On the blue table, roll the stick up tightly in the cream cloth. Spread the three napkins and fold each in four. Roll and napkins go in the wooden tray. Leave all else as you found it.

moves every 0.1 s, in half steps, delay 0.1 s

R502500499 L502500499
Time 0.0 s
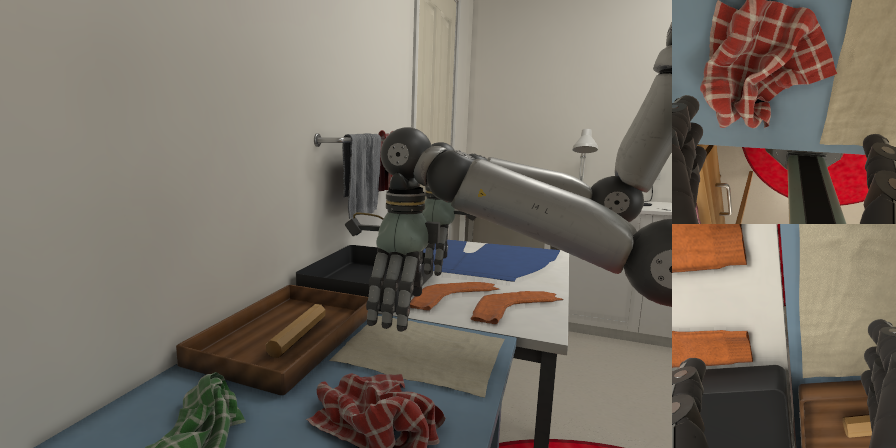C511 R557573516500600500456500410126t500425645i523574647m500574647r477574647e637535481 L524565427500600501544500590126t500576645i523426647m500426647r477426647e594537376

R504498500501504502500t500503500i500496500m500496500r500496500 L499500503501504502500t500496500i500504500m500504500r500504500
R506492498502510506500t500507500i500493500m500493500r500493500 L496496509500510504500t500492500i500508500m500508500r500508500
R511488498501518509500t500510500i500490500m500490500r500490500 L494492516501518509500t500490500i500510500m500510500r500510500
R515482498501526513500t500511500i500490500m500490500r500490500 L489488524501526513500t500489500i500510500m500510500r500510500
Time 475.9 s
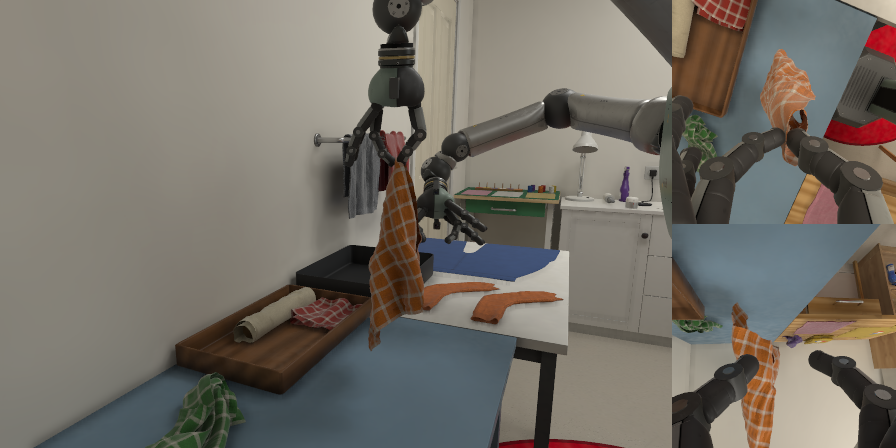C511 R554558510485558420598500481040t500470645i523602629m500528647r477602629e642486555 L524510453503599514598500480000t500511646i523422645m500494647r477423645e553440373

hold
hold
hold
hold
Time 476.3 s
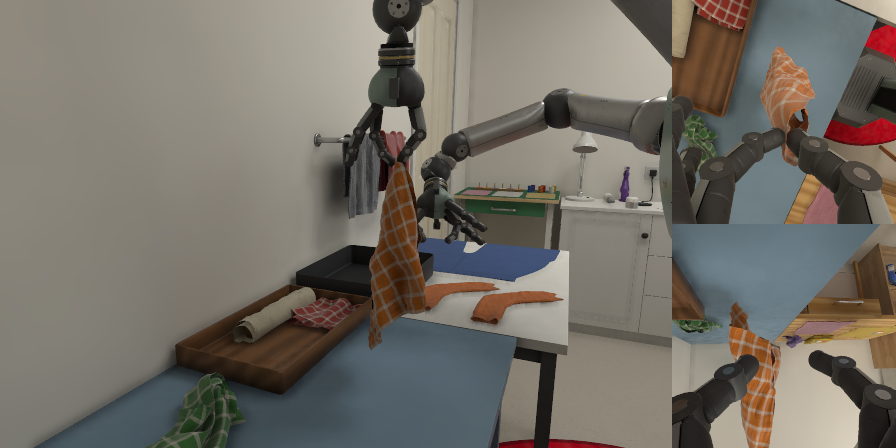C511 R554558510485558420598500481040t500470645i523602629m500528647r477602629e642486555 L524510453503599514598500480000t500511646i523422645m500494647r477423645e553440373

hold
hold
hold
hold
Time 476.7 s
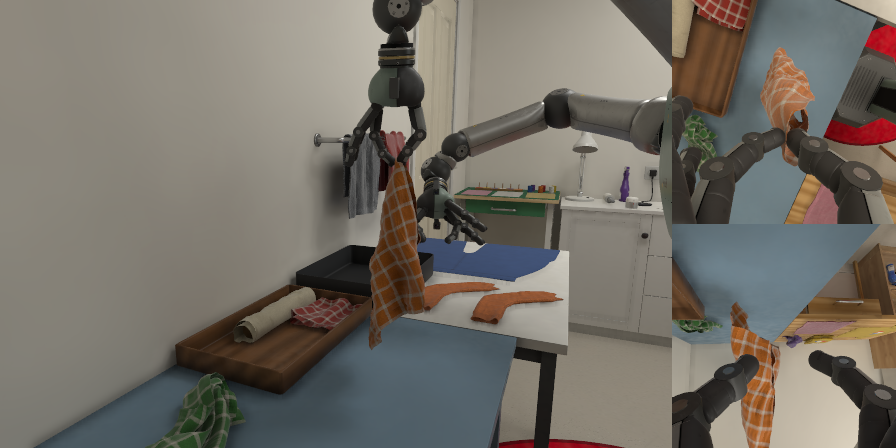C511 R554558510485558420598500481040t500470645i523602629m500528647r477602629e642486555 L524510453503599514598500480000t500511646i523422645m500494647r477423645e553440373

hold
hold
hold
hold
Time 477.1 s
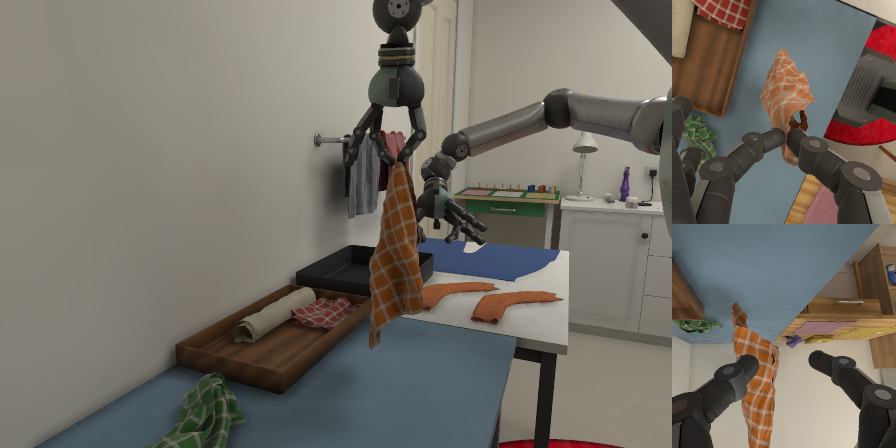C511 R554558510485558420598500481040t500470645i523602629m500528647r477602629e642486555 L524510453503599514598500480000t500511646i523422645m500494647r477423645e553440373

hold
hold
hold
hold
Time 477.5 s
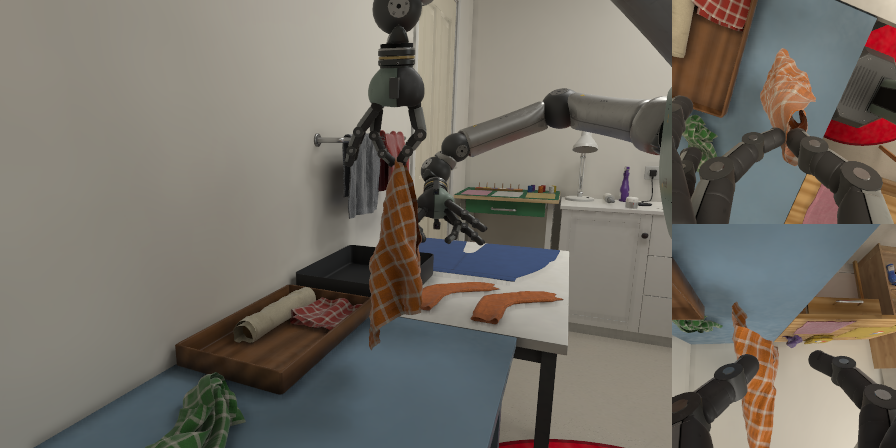C511 R554558510485558420598500481040t500470645i523602629m500528647r477602629e642486555 L524510453503599514598500480000t500511646i523422645m500494647r477423645e553440373

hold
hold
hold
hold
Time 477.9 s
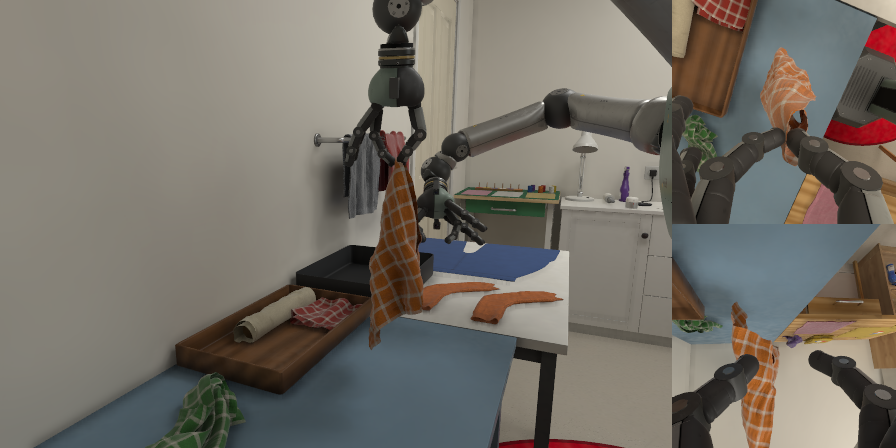C511 R554558510485558420598500481040t500470645i523602629m500528647r477602629e642486555 L524510453503599514598500480000t500511646i523422645m500494647r477423645e553440373

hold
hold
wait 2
R505506483496504501500t500497500m500503500
R509512465493510504500
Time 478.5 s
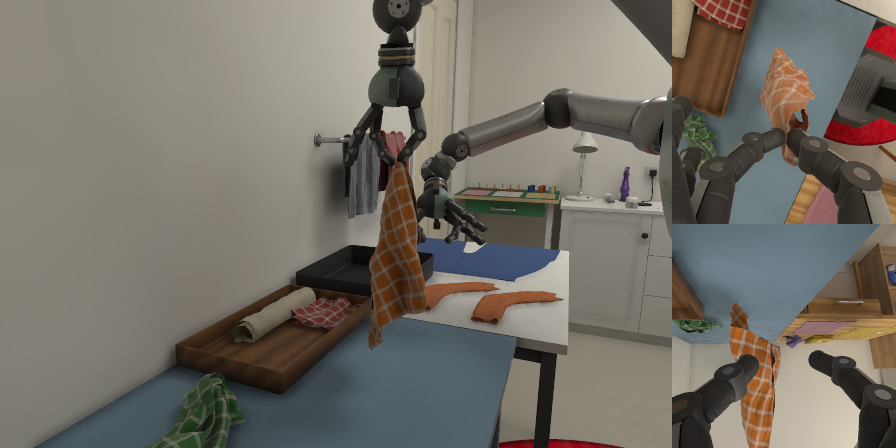C511 R554558510484557420598500481040t500470645i523602629m500528647r477602629e643487555 L524510453503599514598500480000t500511646i523422645m500494647r477423645e553440373

R513516446489516504500
R515518434485520507500
R511520426481522508500
R507520425481522508500
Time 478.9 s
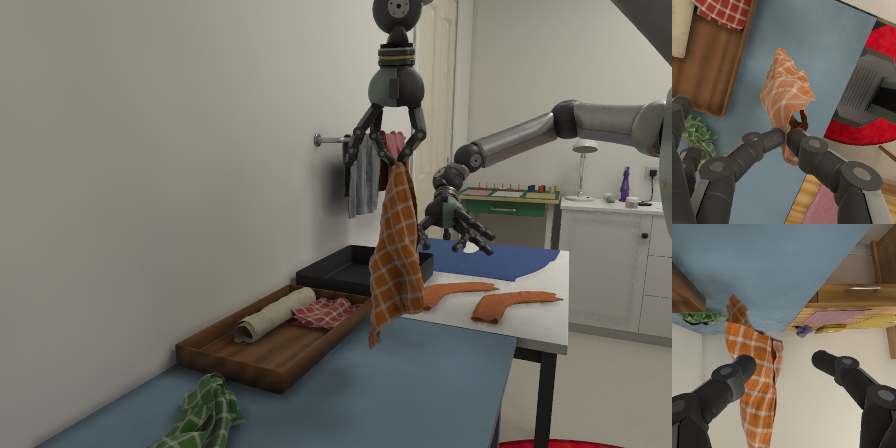C511 R556562498472549417595501468045t500468645i523602629m500531647r477602629e653497559 L524510453503599514598500480000t500511646i523422645m500494647r477423645e553440373

R502520424481522508500e522542506
R498518425481524508500e513538501 Le506494509
R494516426483524508500
R490514424484522510500 L503500497500500500500
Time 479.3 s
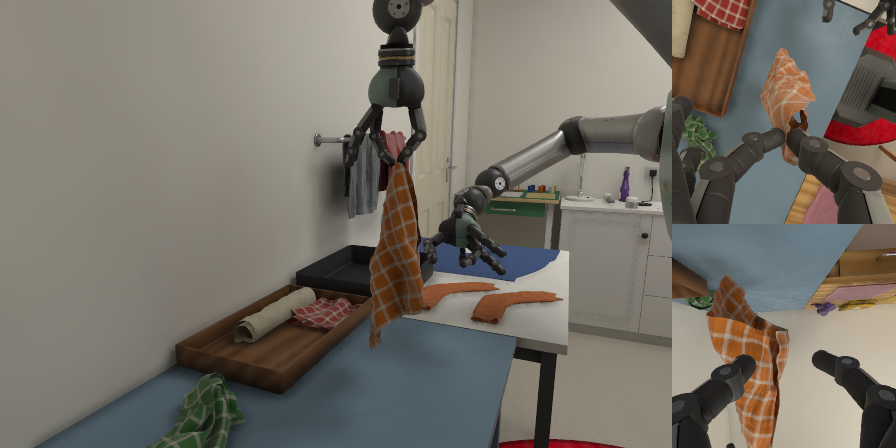C511 R556565482455535418588501452045t500468645i523602629m500531647r477602629e656506559 L524510453503599513598500480000t500511646i523422645m500494647r477423645e554440373

R488516423486520509500
R484514426488520509500
R483514428488520509500
R482512432490518508500e460544484 L501502496
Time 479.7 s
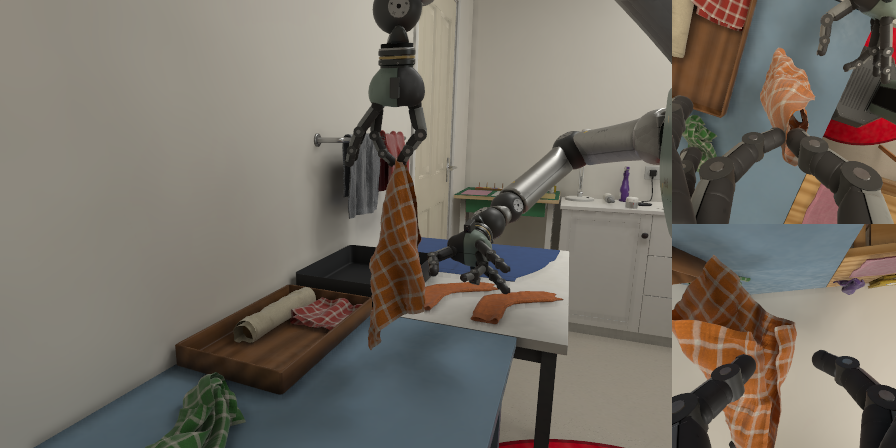C511 R552568466441524423580500439045t500468645i523602629m500531647r477602629e651516557 L524510453503599513598500480000t500511646i523422645m500494647r477423645e554440373

R485510438491516508500e457538482
R485508450493514508500
R487506460495510505500
R489504468495508505500
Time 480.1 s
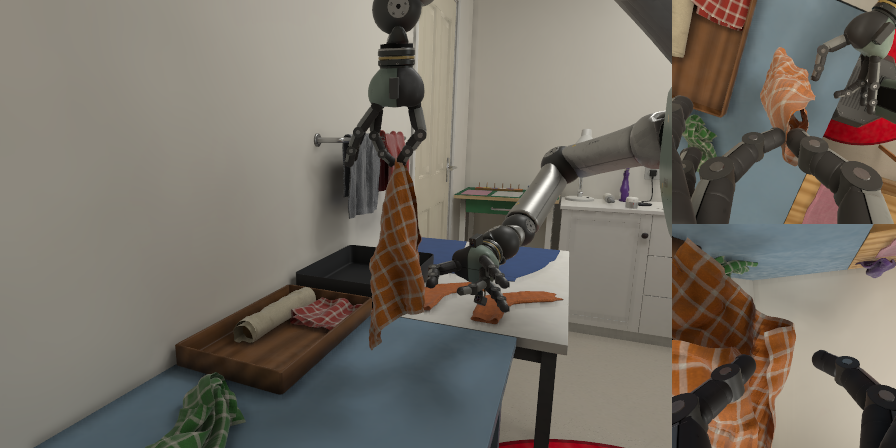C511 R548569454432516429572500431045t500468645i523602629m500531647r477602629e643524554 L524510453503599513598500480000t500511646i523422645m500494647r477423645e554440373

R493504477497506503500
R497504486498504502500
R498502492
hold
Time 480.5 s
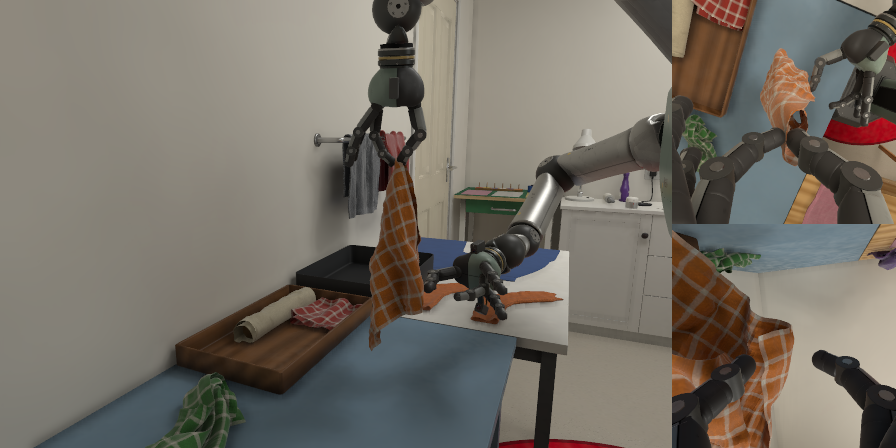C511 R546570450429512431569500428045t500468645i523602629m500531647r477602629e641528552 L524510453503599513598500480000t500511646i523422645m500494647r477423645e554440373

hold
hold
R488498492
R474496485
R467496480
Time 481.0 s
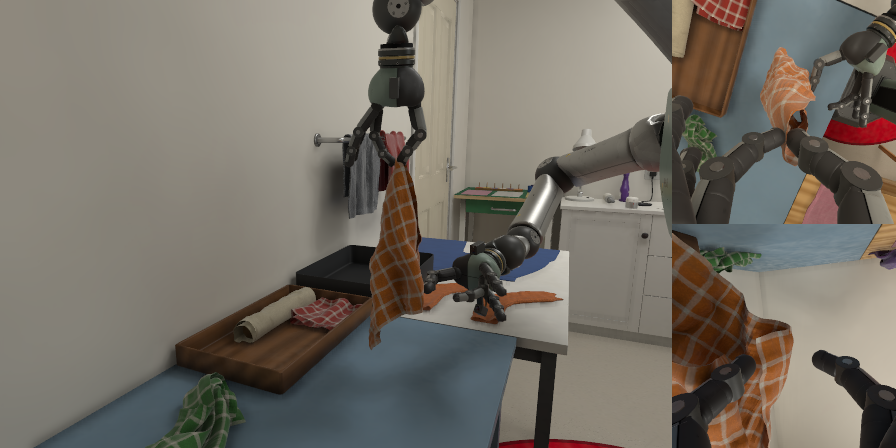C511 R544569449429512431569500428045t500468645i523602629m500531647r477602629e638528551 L524510453503599513598500480000t500511646i523422645m500494647r477423645e554440373

R469500480
R473502477
R481500476
R488500474e473500487
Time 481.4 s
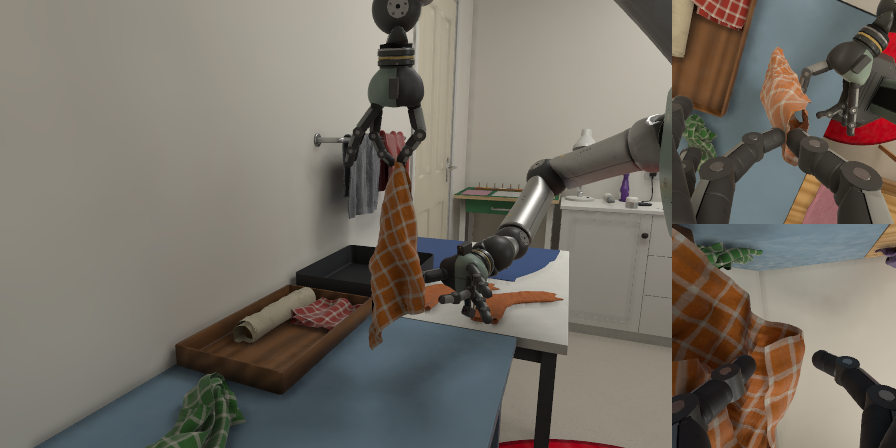C511 R537569445429512431570500428045t500468645i523602629m500531647r477602629e632530547 L524510453503599513598500480000t500511646i523422645m500494647r477423645e554440373

R495502475
R501502477
R506502480
R506500489
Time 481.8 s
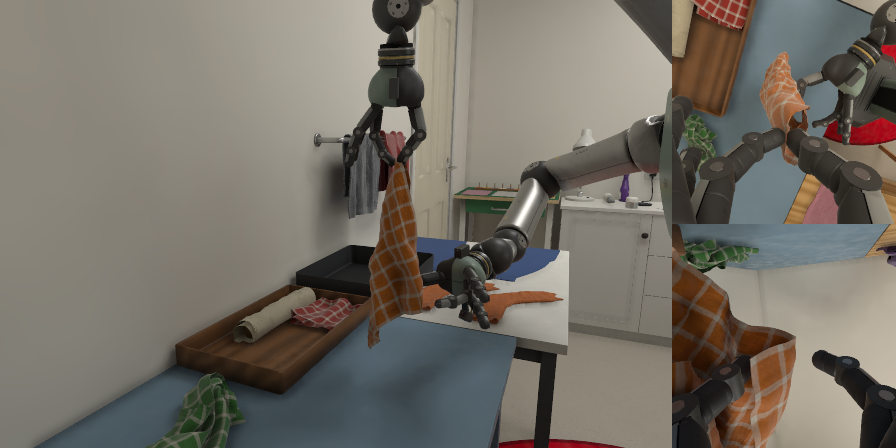C511 R536569440429513431569500428045t500468645i523602629m500531647r477602629e629531545 L524510453503599513598500480000t500511646i523422645m500494647r477423645e554440373

R503500495
hold
hold
hold
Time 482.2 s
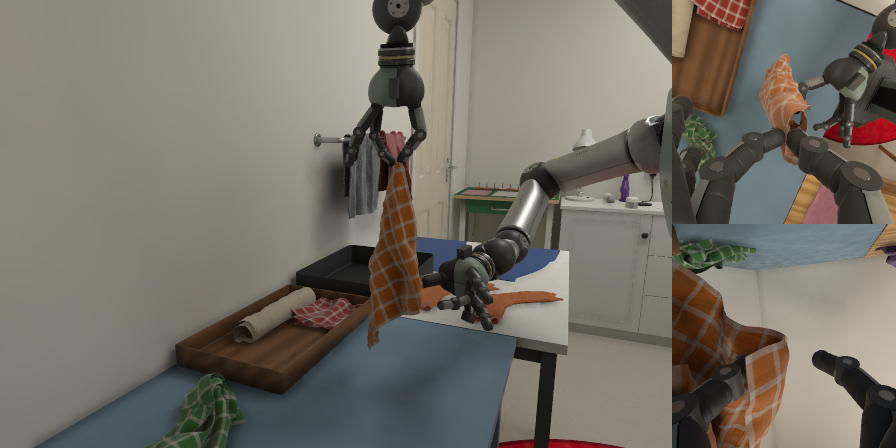C511 R537569439429512431569500428045t500468645i523602629m500531647r477602629e628531545 L524510453503599513598500480000t500511646i523422645m500494647r477423645e554440373

hold
hold
hold
hold
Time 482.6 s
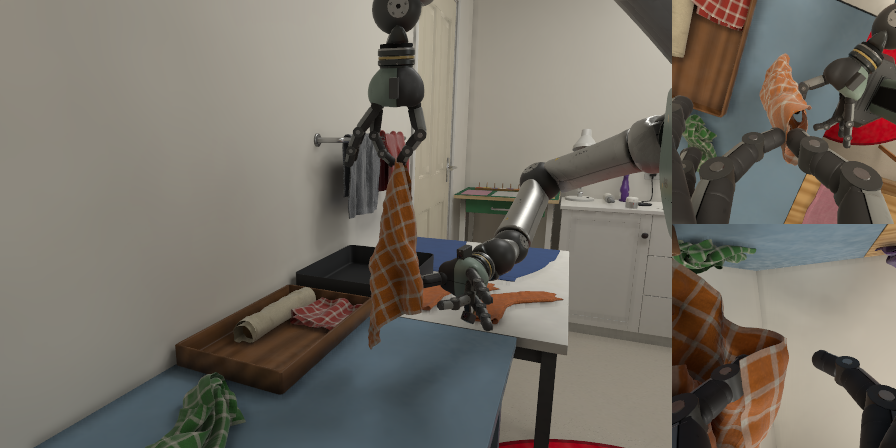C511 R537569439429512431569500428045t500468645i523602629m500531647r477602629e628531545 L524510453503599513598500480000t500511646i523422645m500494647r477423645e554440373

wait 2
R500502500t500503500m500496500
R498502500t500504500m500495500
Rt500504500m500495500
R498500498t500504500m500495500
R498500500t500504500m500495500
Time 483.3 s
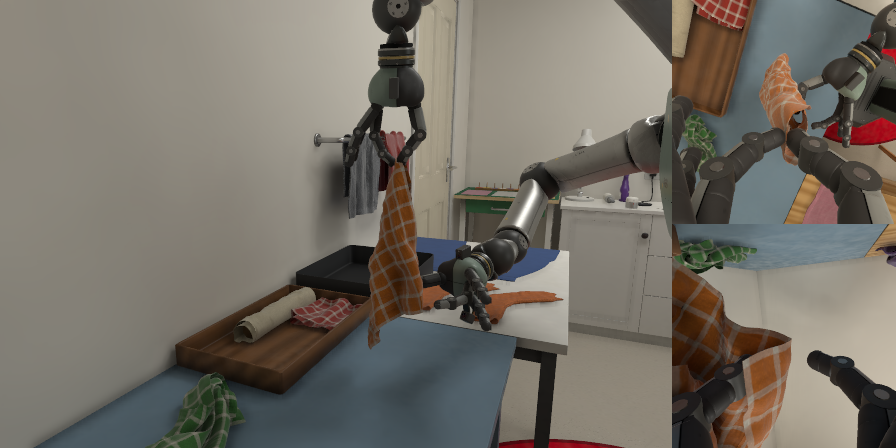C511 R536569439429512431569500428037t500471645i523602629m500526647r477602629e628531545 L524510453503599513598500480000t500511646i523422645m500494647r477423645e554440373

R498502500t500504500m500495500
R498502500t500504500m500495500
R498502500t500504500m500495500
R498502500t500504500m500495500
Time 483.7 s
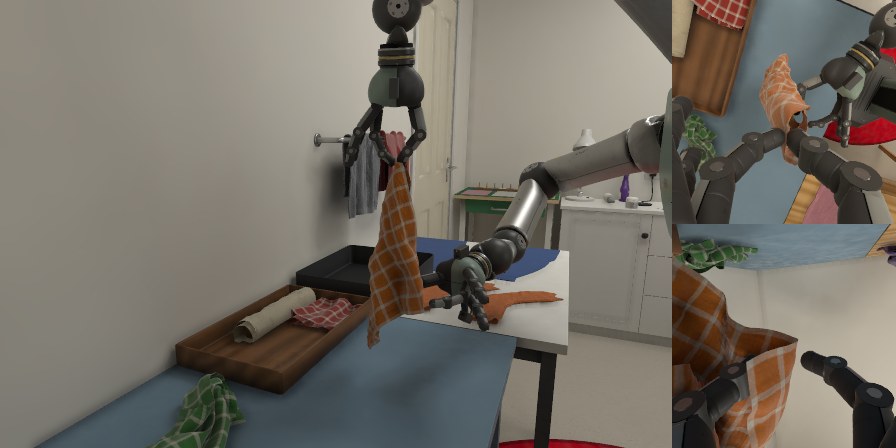C511 R535569439429513431569500428027t500475645i523602629m500520647r477602629e628531545 L524510453503599513598500480000t500511646i523422645m500494647r477423645e554440373

R498500500t500504500m500495500
R498500500t500504500m500495500
R500502502t500504500m500495500
R500502502t500504500m500495500
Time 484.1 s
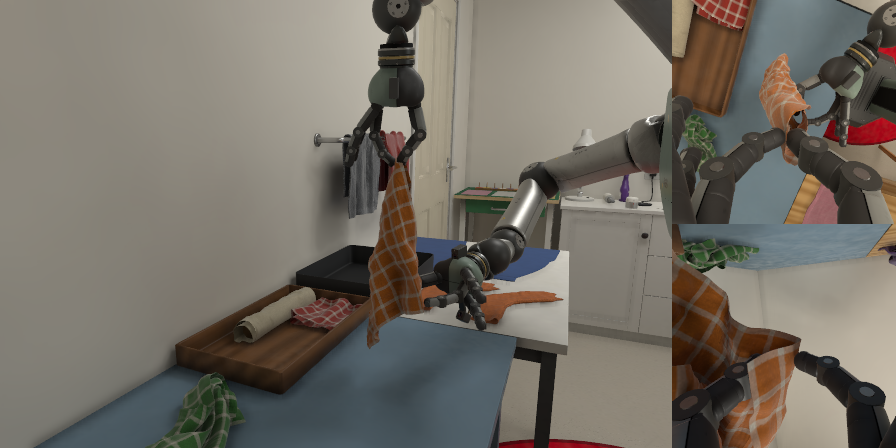C511 R534569440429512431570500428017t500480645i523602629m500514647r477602629e628531545 L524510453503599513598500480000t500511646i523422645m500494647r477423645e554440373

Rt500504500m500495500
R498500502t500504500m500495500
Rt500504500m500495500
R498502500t500504500m500495500
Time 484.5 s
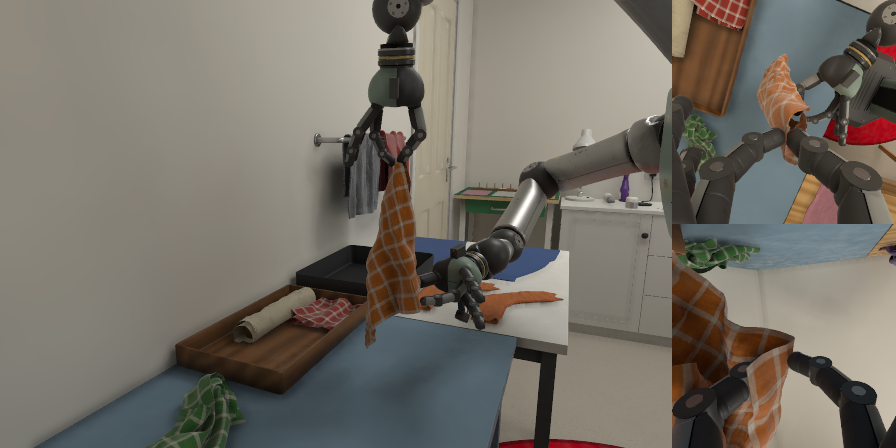C511 R534569441429512431569500428008t500484645i523602629m500509647r477602629e628531545 L524510453503599513598500480000t500511646i523422645m500494647r477423645e554440373

R498502500t500504501m500495500
R498502502t500504501m500494500
Rt500504500m500494500
Rt500506500
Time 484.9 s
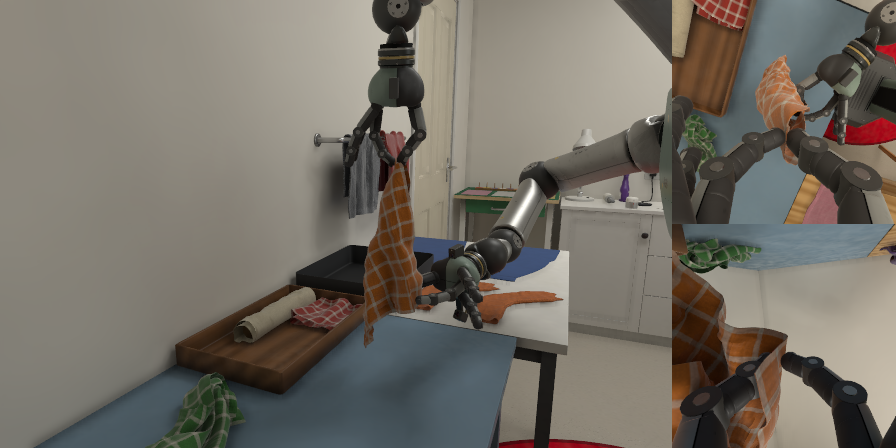C511 R533569441429512431569500428000t500487646i523602629m500505648r477602629e628531545 L524510453503599513598500480000t500511646i523422645m500493647r477423645e554440373

Rt500507499
hold
Rt500505498i500500501m500492497
Rt500509496i500498502m500485493r500498502
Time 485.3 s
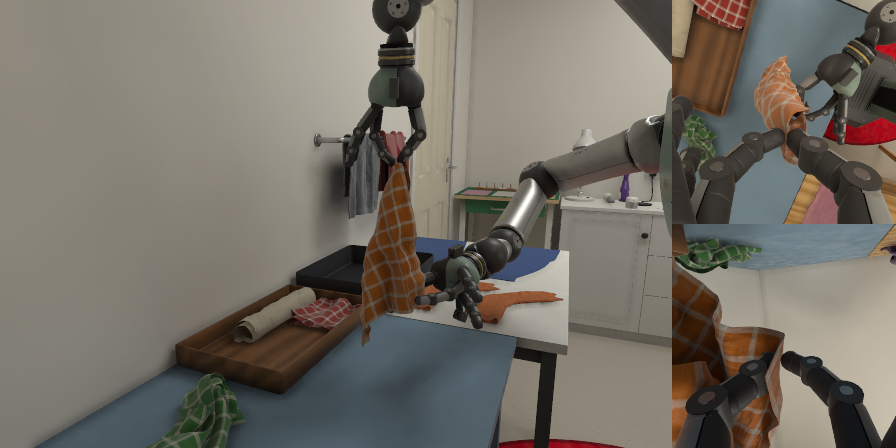C511 R533569441429512431569500428000t500488646i523603629m500505649r477602629e628531545 L524510453503599513598500480000t500511646i523422645m500494647r477423645e554440373

Rt500513493i500494505m500479489r500494505
Ri500494505m500479489r500493506
Rt500514494i500494505r500493506
Ri500494505r500494505
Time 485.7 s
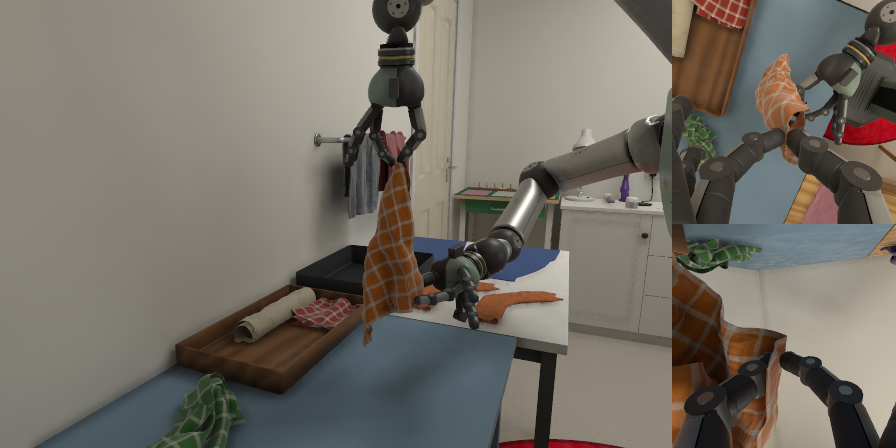C511 R533569441429512431569500428000t500489646i523597634m500503648r477596635e628531545 L524510453503599513598500480000t500511646i523422645m500493647r477423645e554440373

Ri500493505r500493505
Ri500493505
Ri500493504
Ri500493504
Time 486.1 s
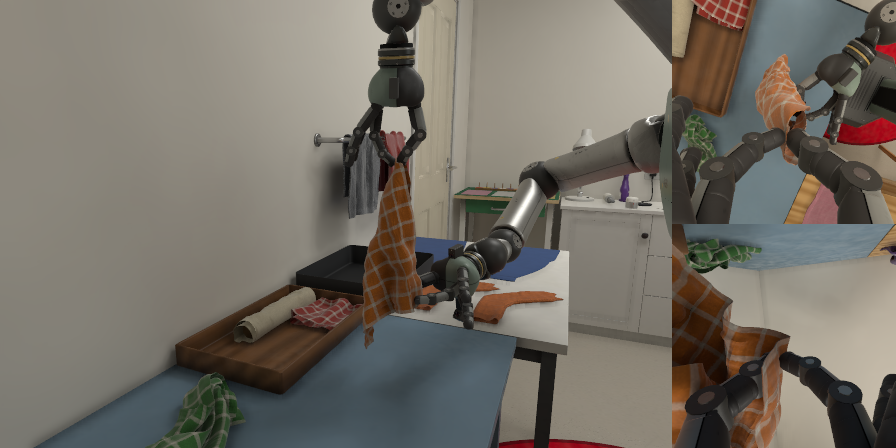C511 R533569441429512431569500428000t500489646i523589639m500503648r477587641e628531545 L524510453503599513598500480000t500511646i523422645m500493647r477423645e554440373

Ri500493504
R502500502i500493504r500502499 L502502498500502500500
R509500504502500498500i500494503 L501502494498508500500
R516500509502498498500 L500502492498516500500
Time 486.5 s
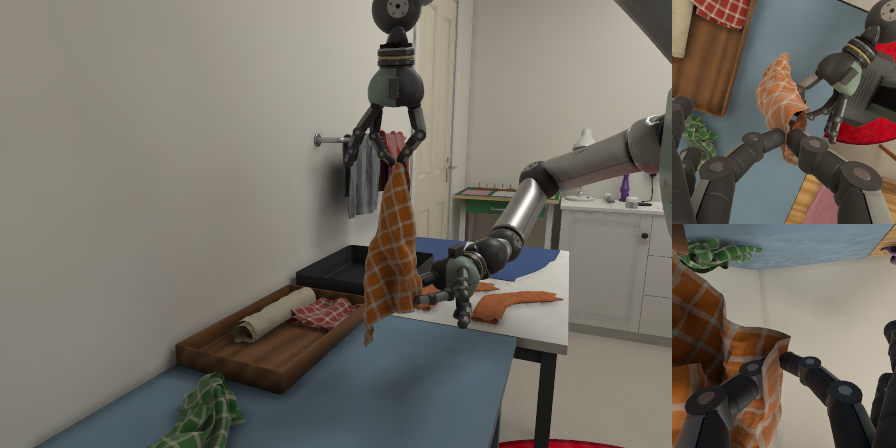C511 R534569442429513431569500428000t500489646i523581644m500503648r477588641e629530546 L523510452503599513597500478000t500511646i523422645m500494647r477423645e554440373

R523498513503496497500i500497501 L499502488498524500500
R526494519505496495500i500498501 L497506484497528503500
R529492520505494495500 L499506484497530503500
R531492520507492494500e521460520 L499508484496532501500
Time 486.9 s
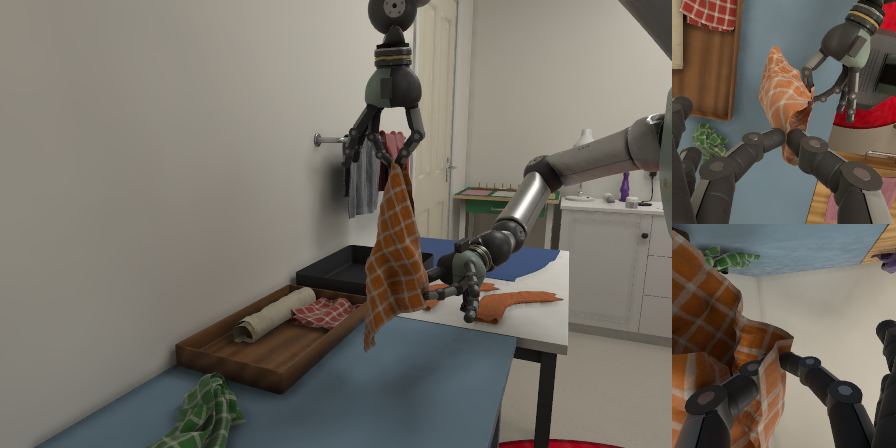C511 R539568446431518429572500430000t500489646i523578645m500503648r477588640e633526550 L523510450505599510591500459000t500511646i523422645m500494647r477423645e555439374

R529490522510490492500i500499500 L499508484496532501500
R527486523512488491500 L500508482498530502500
R529482522512488491500 L502508481498530502500
R527480521510488490500 L502508479498530502500
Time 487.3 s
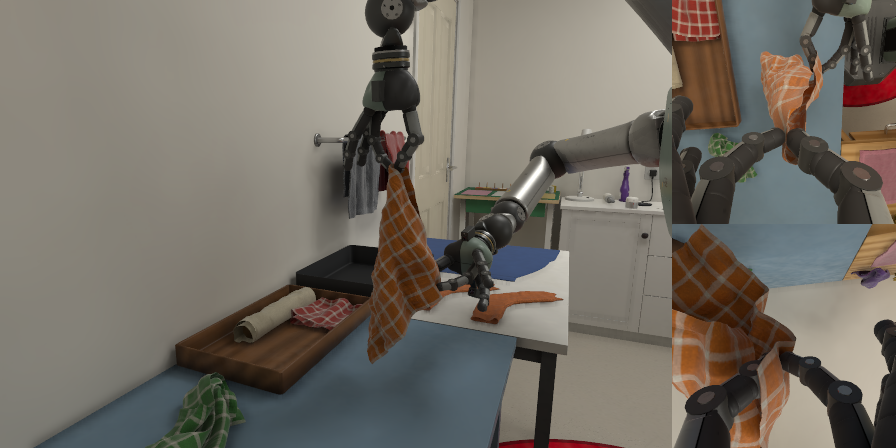C511 R546565451439528426577501436000t500489646i523577645m500503648r477589640e639515554 L522512446505600507579500438000t500511646i523422645m500494647r477423645e556437373

R527478521510488490500 L504508481498530502500e513490501
R525480519510488492500 L505508483498526500500
R519484514509490494500 L505506487498520500500
R513488512505494497500 L504506489500514500500
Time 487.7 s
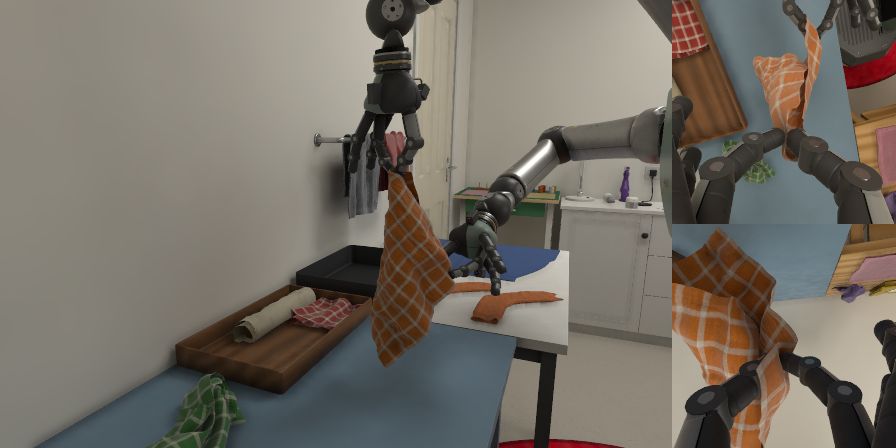C511 R551561455447537424582500443000t500489646i523577645m500503648r477589640e643507556 L523513443506600504565499424000t500511646i523422645m500494647r477423645e558436372

hold
R502500500
hold
hold
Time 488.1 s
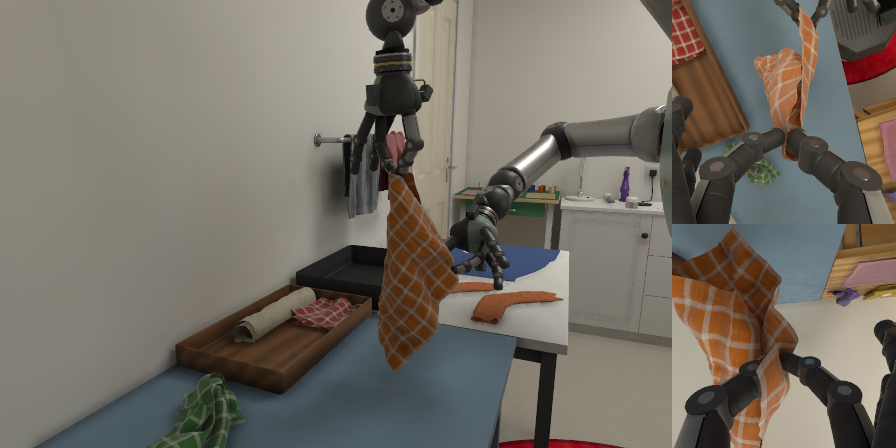C511 R552560456448538423583500444000t500489646i523577645m500503648r477589640e644506557 L523514442506600504563500422000t500511646i523422645m500494647r477423645e558436372

R502500498
hold
R501500496 L502502500
R501500496
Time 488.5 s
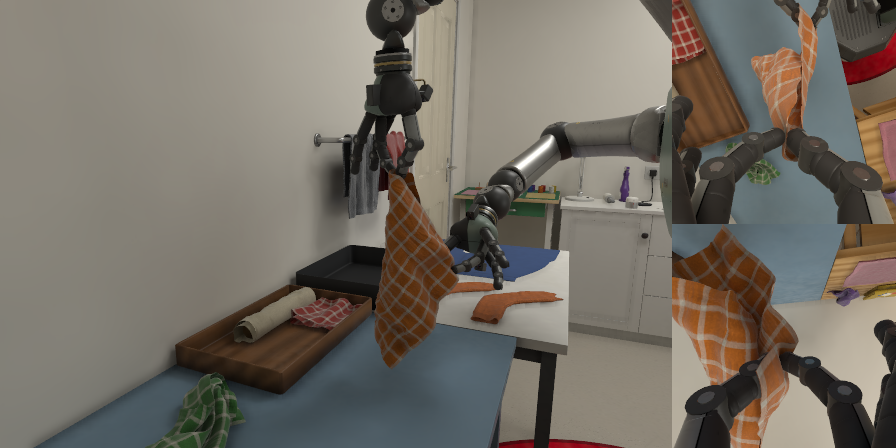C511 R552560456448537423583500444000t500489646i523577645m500503648r477589640e644506557 L523514443506600504563499422000t500511646i523422645m500494647r477423645e558436372

hold
hold
hold
hold
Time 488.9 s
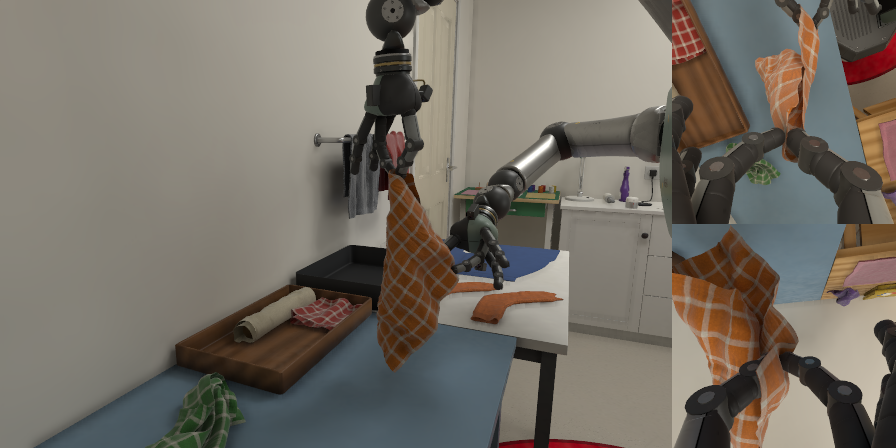C511 R552560456448537423583500444000t500489646i523577645m500503648r477589640e644506557 L523514443506600504563499422000t500511646i523422645m500494647r477423645e558436372

hold
hold
hold
hold
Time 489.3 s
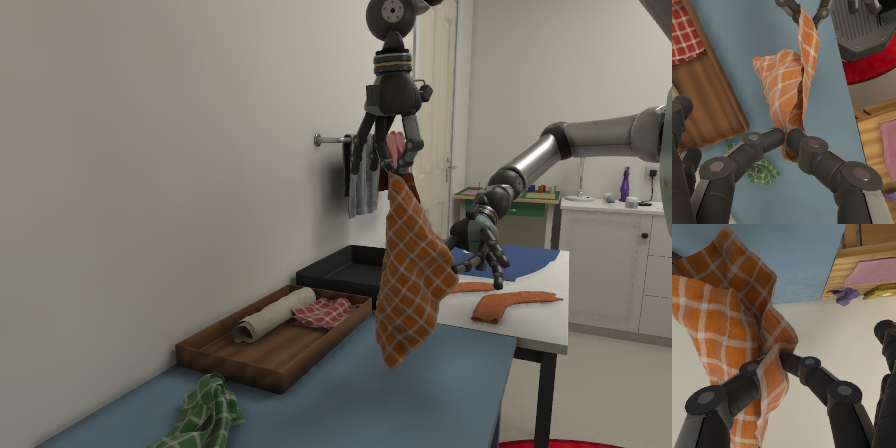C511 R552560456448537423583500444000t500489646i523577645m500503648r477589640e644506557 L523514443506600504563499422000t500511646i523422645m500494647r477423645e558436372

R502500498502500500500 L503500497500502502500
R504498501503500497500 L505502495500508502500
R507494505505498495500 L506506491500516502500
R510490510509498494500 L509508486500526502500
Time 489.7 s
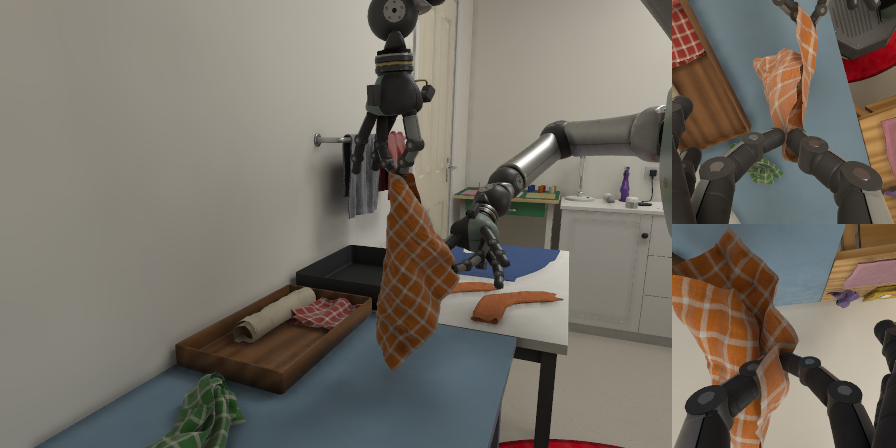C511 R552559456449540424583500444000t500489646i523577645m500503648r477589640e644504557 L523514442505600504558500418000t500511646i523422645m500494647r477423645e559435371

R515486513512498491500 L513510483501534504500e497502486
R517484513512496489500 L514510481501538504500e494504483
R517484511512496489500 L514512481501538504500e501498485
R515486511512498491500 L515510483501536504500
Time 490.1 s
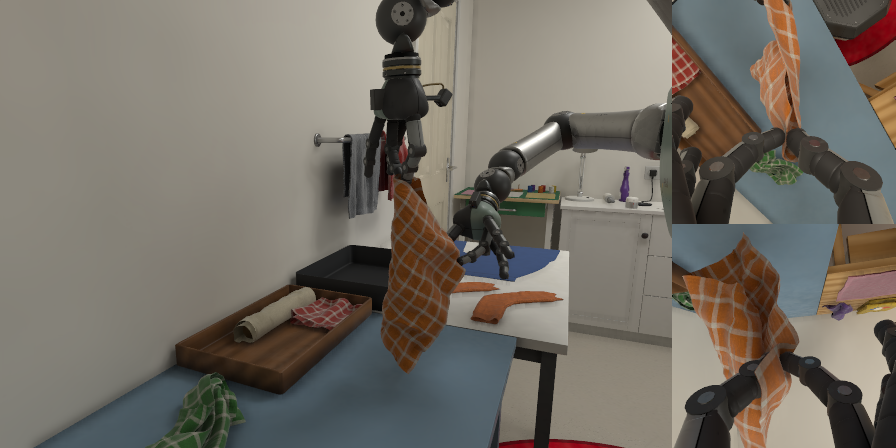C511 R556556459454550427584498446000t500489646i523577645m500503648r477589640e646498557 L526516438503600503533502406000t500511646i523422645m500494647r477423645e558436367

R517484511512498491500e502460498 L517510482501536504500e500502482
R519484510512496489500 L517512482501536504500e492508481
R516486509514496489500 L516512480501536504500e496504480
R516486507514496491500 L516514480501536504500
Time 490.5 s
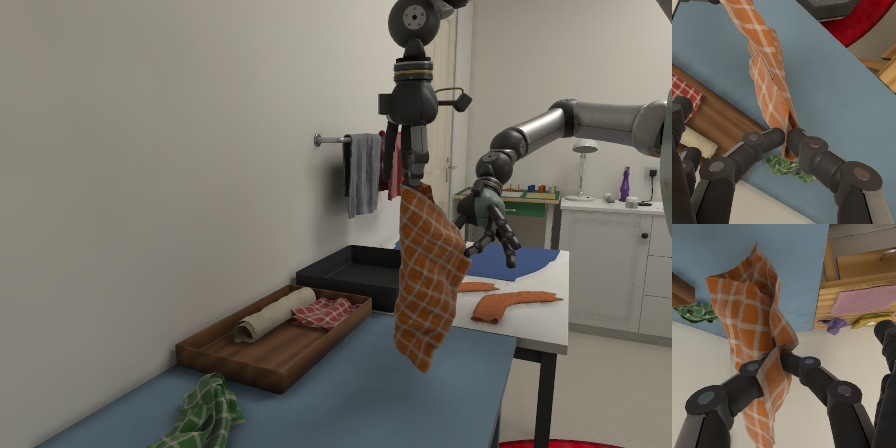C511 R559552462460560431585497448000t500489646i523577645m500503648r477589640e647490557 L529518435501600503506503400000t500511646i523422645m500494647r477423645e558436362

R518484506514496489500 L519512482500536502500
R518484508514498489500 L521512483502536502500e492510479
R518484508514498489500 L521512483502536500500e487516476
R518486506514498489500 L521514481502536498500e493510479
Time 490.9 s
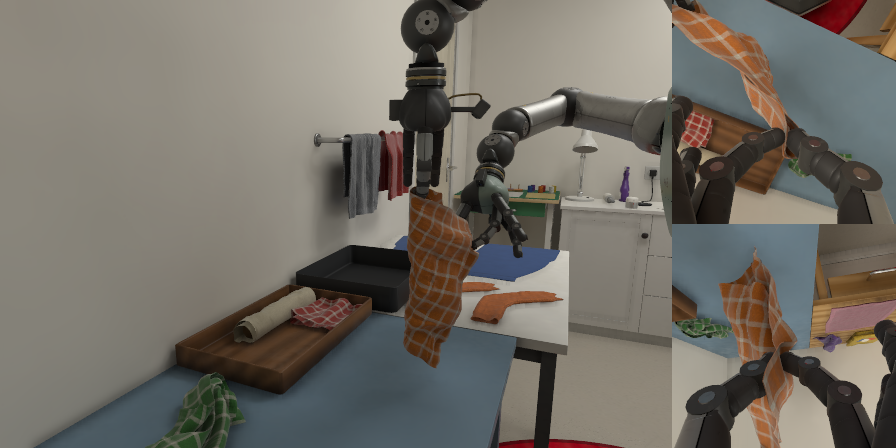C511 R563549465466570437586496449000t500489646i523577645m500503648r477589640e646483555 L533521431501600504478504403000t500511646i523422645m500493647r477423645e556438356

R517486505516498488500 L521514481502536498500e502502479
R519484504516496488500 L524514481502538500500
R522484506516496488500 L524514481504538499500
R521486504516498488500 L524512481504536499500
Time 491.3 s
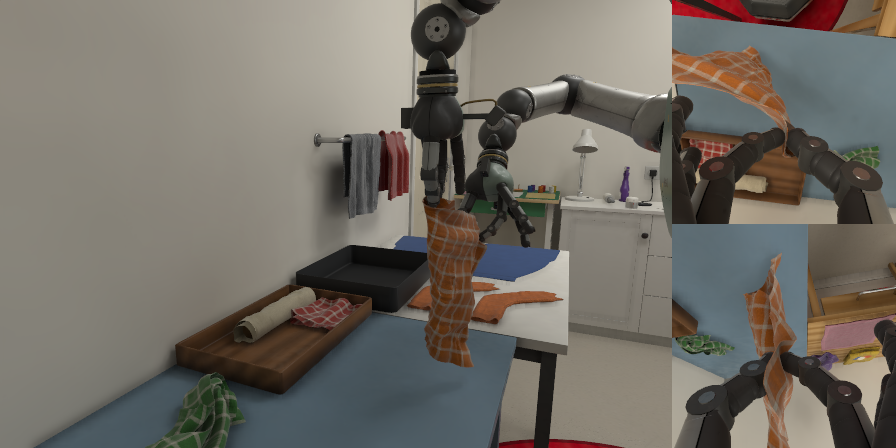C511 R567545466474579445587494450000t500489646i523577645m500503648r477589640e644475553 L538524428504600505451506413000t500511646i523422645m500493647r477423645e556439351

R521486502514498489500 L524514481502536498500e490516480
R521486502514496489500 L525514482502536498500e488518482
R519488502516496488500 L525514482502536500500
R521488502516496488500 L527514484502536500500
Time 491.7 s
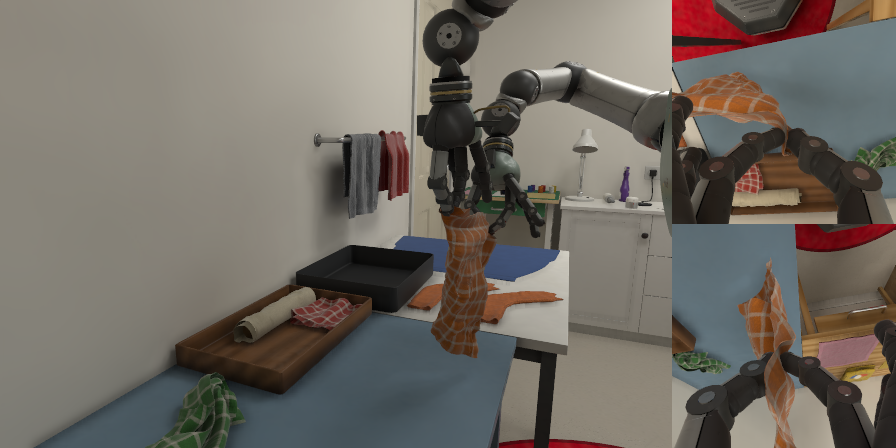C511 R571542467482587454587492451000t500489646i523577645m500503648r477589640e641468549 L543526424506600505429508430000t500511646i523422645m500493647r477423645e555442346

R522488499516498488500 L529514484502536498500
R522488499516498488500 L527514484502536498500
R522490497516496488500 L527514484502538498500
R522490497514496489500 L527514484500538498500
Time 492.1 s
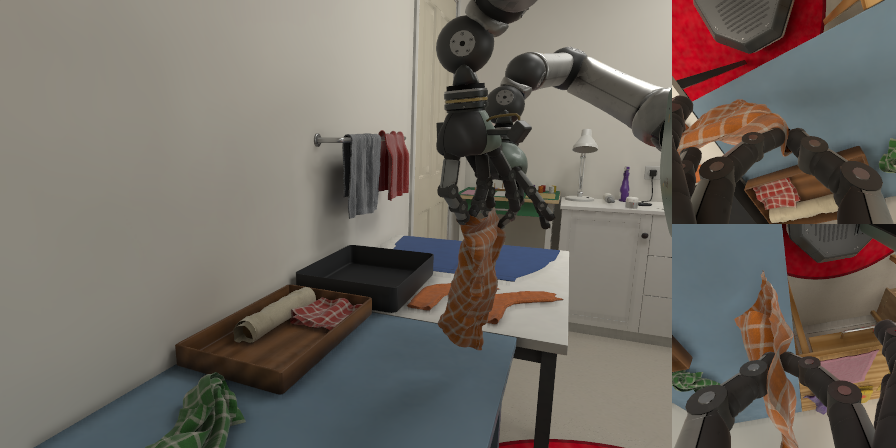C511 R576539467491593464587490452000t500489646i523577645m500503648r477589640e638461544 L549529420509599504412510453000t500511646i523422645m500493647r477423645e555444343

R524490497514498489500 L529514482500536498500e505496495
R524490497516498488500 L531516483501536496500e500502492
R526492497516496488500 L531516483501536496500e488516490
R523492495516496488500 L531516483502536498500e488516492
